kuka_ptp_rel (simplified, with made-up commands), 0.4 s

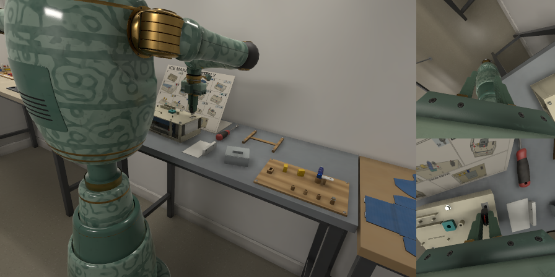R joints 84 26 -98 99 108 -96 108, 434 -89 991, 1 -1 -100, -7 -100 1, 13. L joints 97 98 -111 138 104 -94 107, 254 387 1023, 0 0 -100, 61 -79 0, 38. Torso joints 427. Base. Camera -461 -666 1332, 80 43 -42, 50 -86 7

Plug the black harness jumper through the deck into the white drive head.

R: PTP_REL {A1 0.39, A2 -2.13, A3 -2.10, A4 -0.42, A5 -1.75, A6 -1.37, A7 3.02}
R: GRIP(0.0)
L: PTP_REL {A1 0.00, A2 0.03, A3 -0.01, A4 -0.05, A5 0.00, A6 0.04, A7 -0.10}
